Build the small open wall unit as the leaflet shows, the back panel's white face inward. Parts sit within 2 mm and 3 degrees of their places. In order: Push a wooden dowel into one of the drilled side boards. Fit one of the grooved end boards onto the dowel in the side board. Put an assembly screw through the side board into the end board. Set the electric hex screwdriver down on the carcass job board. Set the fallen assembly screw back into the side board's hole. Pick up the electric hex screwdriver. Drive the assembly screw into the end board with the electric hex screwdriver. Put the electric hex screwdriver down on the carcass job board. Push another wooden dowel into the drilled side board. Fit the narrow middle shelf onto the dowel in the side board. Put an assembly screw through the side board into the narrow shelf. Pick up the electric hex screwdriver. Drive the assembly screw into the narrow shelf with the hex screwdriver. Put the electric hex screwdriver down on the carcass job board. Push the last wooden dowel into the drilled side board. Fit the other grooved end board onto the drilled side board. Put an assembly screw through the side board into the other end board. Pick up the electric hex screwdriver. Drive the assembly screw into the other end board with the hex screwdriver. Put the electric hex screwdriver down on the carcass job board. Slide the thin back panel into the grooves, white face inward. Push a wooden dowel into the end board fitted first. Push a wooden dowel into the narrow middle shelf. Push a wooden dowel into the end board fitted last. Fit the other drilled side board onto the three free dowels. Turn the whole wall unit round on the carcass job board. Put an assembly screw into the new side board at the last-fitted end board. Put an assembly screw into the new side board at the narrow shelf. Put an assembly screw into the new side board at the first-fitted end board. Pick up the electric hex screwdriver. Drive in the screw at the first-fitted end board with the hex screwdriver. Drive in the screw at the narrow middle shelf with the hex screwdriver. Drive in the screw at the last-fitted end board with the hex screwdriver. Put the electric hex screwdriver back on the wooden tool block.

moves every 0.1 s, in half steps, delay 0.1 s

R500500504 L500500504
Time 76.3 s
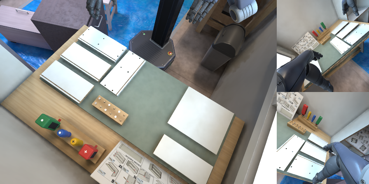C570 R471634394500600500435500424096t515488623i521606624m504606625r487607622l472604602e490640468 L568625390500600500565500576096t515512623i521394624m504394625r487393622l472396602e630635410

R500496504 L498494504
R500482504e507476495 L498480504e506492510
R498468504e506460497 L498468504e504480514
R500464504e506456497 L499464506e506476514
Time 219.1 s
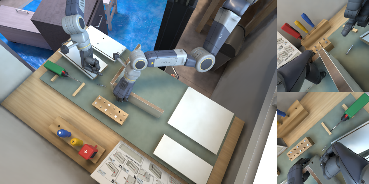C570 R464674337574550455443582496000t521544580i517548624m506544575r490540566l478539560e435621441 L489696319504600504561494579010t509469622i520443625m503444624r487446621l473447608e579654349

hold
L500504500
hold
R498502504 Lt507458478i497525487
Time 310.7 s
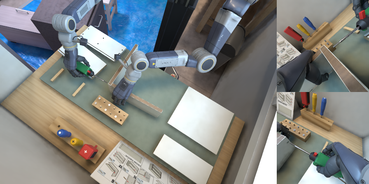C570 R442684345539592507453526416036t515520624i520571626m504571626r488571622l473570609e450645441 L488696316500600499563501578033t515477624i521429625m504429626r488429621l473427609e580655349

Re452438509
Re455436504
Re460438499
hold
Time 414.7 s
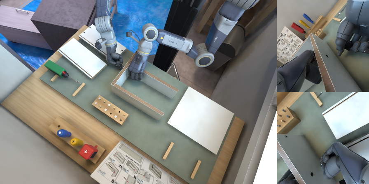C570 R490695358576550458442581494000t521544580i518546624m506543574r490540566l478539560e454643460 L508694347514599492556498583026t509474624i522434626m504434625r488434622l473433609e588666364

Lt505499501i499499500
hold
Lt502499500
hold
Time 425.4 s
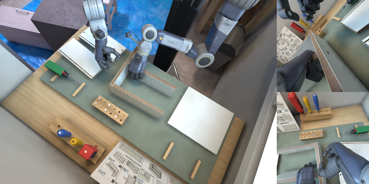C570 R481663341567573487432553449013t517527606i518566608m506543574r490540566l479539559e439620439 L508695347515599493556498583010t509466623i521441625m506442625r487443622l473444609e588666363

R492484464492472520500t500501500i500499500
R494488465492472520500t501503500 Lt510452470m499513494r501506498l501502499
R494496465492472520500t501504500e499470441
R494504465492472519500t500502499i500496499
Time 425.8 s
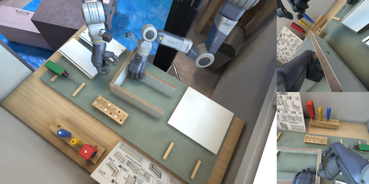C570 R480660333556583496438539432013t517527606i518565608m506543574r490541566l479539559e438615430 L508695347515599493556498583010t508466623i521441625m505442625r487443622l473444609e587666363

R494508465492472519500t500499500i500499500
R494510465492470520500t500502499i500497499
R494512465492470520500t500501500i500501500
R493512467492472520500
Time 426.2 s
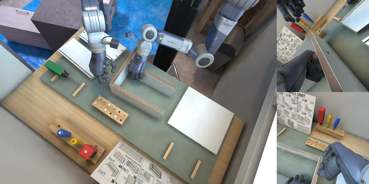C570 R478662325543590502450526417010t517529606i518563607m506543574r490541566l479539559e439613422 L508695347514599493556498583010t508466623i521441625m504442625r487443622l473444609e587666363

R493512467492472520500t500500501
R493512467492472520500 L497506505
R495512466492472520500e514484451
R495510466492472520500
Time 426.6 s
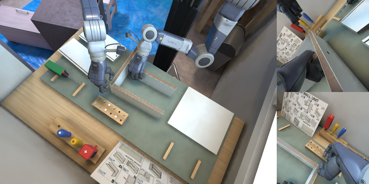C570 R477665316528596505467514407010t517529607i518565607m506543574r490541566l479539559e441612415 L508695347515599493556498583010t508466623i521441625m504442625r487443622l473444609e587666363

R494510468492472519500
R493514469492472519500
R493518469492472520500
R494534472492476519500
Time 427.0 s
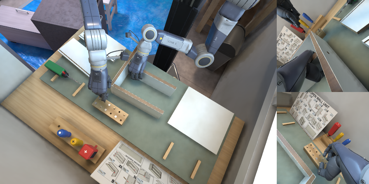C570 R475668308512599503487505401010t517529607i518565607m506543574r490541566l479539559e444612409 L508695347514599493556498583010t508466623i521441625m504442625r487443622l473444609e587666363

R496554478494480515500
R496572482496484512500e527524467
R496584486495486509500e527528469
R497572492497490505500
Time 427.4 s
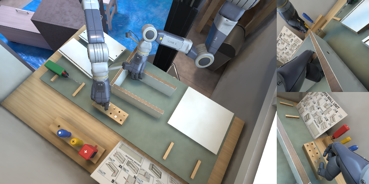C570 R474683303502600501501501400010t517529607i518565607m506543574r490541566l479539559e448618405 L508695347514599493556498583010t508466623i521441625m504442625r487443622l473444609e587666363

R497550496498494504500
R497526501
R498510504
hold
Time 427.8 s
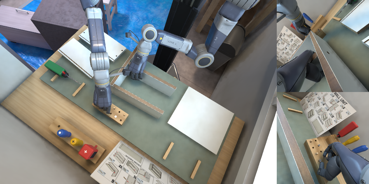C570 R474690302500600501504501400010t517529607i518565607m506543574r490541566l479539559e450621404 L508695347514599493556498583010t508466623i521441625m504442625r487443622l473444609e587666363

hold
R498512504
R496524503
R496532503
R499532502 Lt509452470l500502499
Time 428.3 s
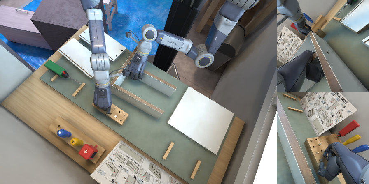C570 R474693303500600501503501400010t517529607i518565607m506543574r490541566l479539559e451623403 L508695347514599493556498583010t508466623i521441625m504442625r487443622l473444609e587666363

R499524502
R498514504
R498512504
R498512504i499501501
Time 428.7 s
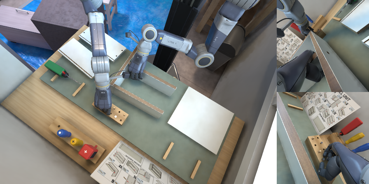C570 R474696302500600500503500400010t517529606i518564607m506543574r490541566l479539559e452625403 L507695347514599493556498583010t508466623i520441625m504442625r487443622l472444609e587666363

Ri499501502
hold
Rt500504501i500498502
Ri500496501
Rt500504500
Rt500503500i500496501
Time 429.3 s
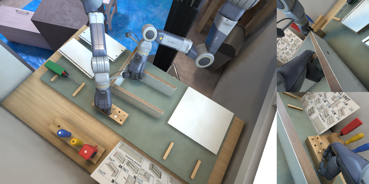C570 R474696302501600500503500400007t517531606i518563607m506543574r490541566l479539559e452625403 L507695347514599493556498583010t508466623i520441625m504442625r487443622l472444609e587666363

Ri500496501
Rt500502501i500496501
Rt500502500i500496500
Rt500498500i500496501
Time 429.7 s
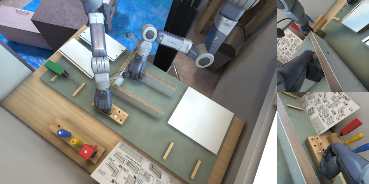C570 R474696302501600499503499400002t517534606i518559607m506543574r490541566l479539559e452625403 L507695347514599493556498583010t508466623i520441625m504442625r487443622l472444609e587666363

Ri500496501
Rt501499500i500500501
Rt501503499i500499499m500500499r500500499l500501499
Rt501505498i501498498m500500497r500500497l501500497
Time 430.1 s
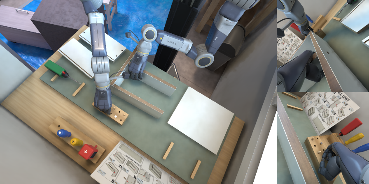C570 R474696302501600499503499400002t517533606i519557607m506543574r490541566l479539559e452625403 L507695347514599493556498583010t508466623i520441625m504442625r487443622l472444609e587666363

Rl501500497
Ri500497500m500500497r500500497l501500497
Rm500500497r500500497l501500497
Rt500502500m500500497r500500497
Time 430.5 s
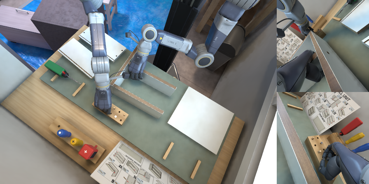C570 R474696302501600500503500400000t518536605i519556605m506543570r490541562l479539556e452625403 L507695347514599493556498583010t508466623i520441625m504442625r487443622l472444609e587666363

Rt500503500m500500497r500500497l500500498
hold
R498508508m500500497r500501497l500501498
R498504508
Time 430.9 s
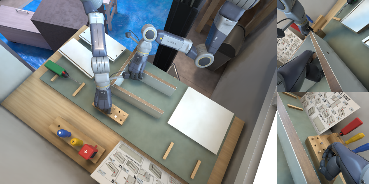C570 R474696302501600500503500400000t517536605i519556606m506543567r490540559l479539553e452625403 L507695347514599493556498583010t508466623i520441625m504442625r487443622l472444609e587666363

R497498505m500500497l500501499
R497490505i501497500m500501498r499501498l500501499
R498480504t501503499i501496499e500480487
R498474504m500501499l500501499e499478486
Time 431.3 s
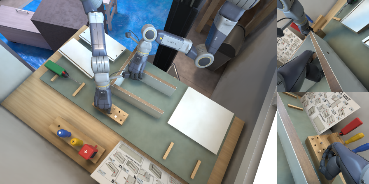C570 R474695302500600500503500400000t517537606i519556607m506544564r490542557l479541551e451623403 L507695347514599493556498583010t508466623i520441625m504442625r487443622l472444609e587666363

R500472504t501504498m500501499r500501499e499480488
R498470504l500501500
R496470503
R497472505r500501500
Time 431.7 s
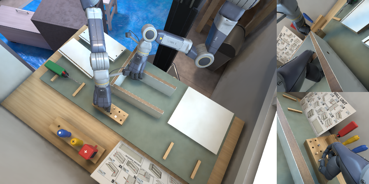C570 R474688302500600500503500400000t518537606i519555607m506545563r490543556l478542551e449620404 L507695347514599493556498583010t508466623i520441625m504442625r487443622l472444609e588666363

R495472513500504496500
R491472522503510490500 Lt508453471i499528486m501514493r501506498l502501500
R482470534507516483500
R478470545508520477500e482488525
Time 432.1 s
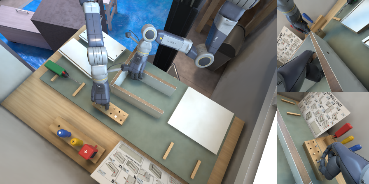C570 R473681306505600502498502400000t518537606i519555607m506545563r490543556l478542551e446618408 L507695347514599493556498583010t508466623i520441625m506442625r487443622l473444609e587666363

R475472552510522473500e481490533 Lm499512495l500502499
R474474554510522473500e483492532
R477474553510524473500
R477474553510524473500 Lm500513494l501501500
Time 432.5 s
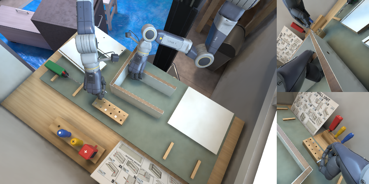C570 R468675317525597506482510402000t518537606i519555607m506545563r490543556l478542551e441617419 L507695347514599493556498583010t508466623i520441625m505441625r487443622l472444609e587666363

R476474555510522473500
R474474554510522473500
R477478551510524472500
R485482551510524472500e493494530
